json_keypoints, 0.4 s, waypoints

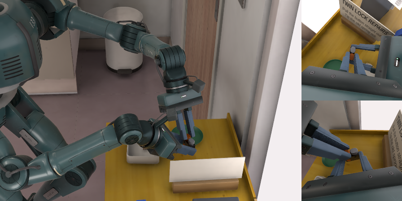R 649 -13 57, 51 63 -58, 78 -63 0, 41. L 644 0 87, 39 -31 -87, -60 -80 1, 14. Base. Camera 954 -911 920, -33 73 -60, 91 42 1
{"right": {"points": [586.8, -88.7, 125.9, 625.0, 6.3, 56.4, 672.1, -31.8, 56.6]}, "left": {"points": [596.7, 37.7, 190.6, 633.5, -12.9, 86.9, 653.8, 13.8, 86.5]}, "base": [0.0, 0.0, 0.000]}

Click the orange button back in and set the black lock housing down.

{"right": {"points": [584.6, -91.2, 143.3, 628.5, 4.5, 80.2, 668.1, -27.7, 79.7]}, "left": {"points": [599.2, 35.7, 165.7, 635.7, -6.2, 58.8, 647.9, 10.0, 58.6]}, "base": [0.0, -0.1, 0.000]}
